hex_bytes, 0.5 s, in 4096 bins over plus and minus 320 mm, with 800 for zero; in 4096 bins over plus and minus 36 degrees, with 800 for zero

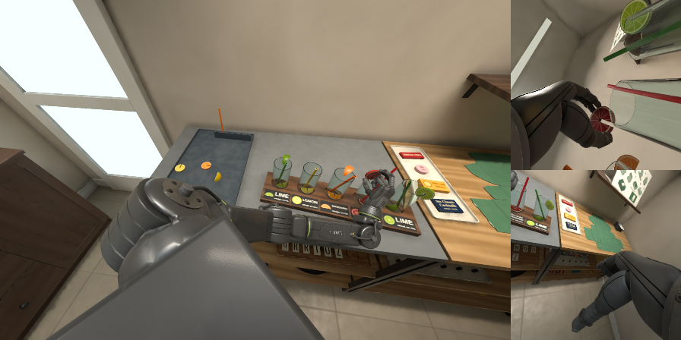R 507 277 -160, 0 100 0, 76 0 64, 81, tips 13 -10 103, 18 89 104, 3 90 105, -11 90 102, -24 88 86. L 408 452 373, 4 -3 100, -63 77 5, 43, tips 12 -10 104, 20 -65 106, 5 -65 106, -8 -34 53, -18 -33 48. Base. Head 50 48. Camera 1486, 0 74 67, 100 0 0

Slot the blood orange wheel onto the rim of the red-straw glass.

80080080080080080000080080080080080080080080080080080080080080080081C81F7FF7F5809802A61800800800800800800800800800800800800800800800800800800800800
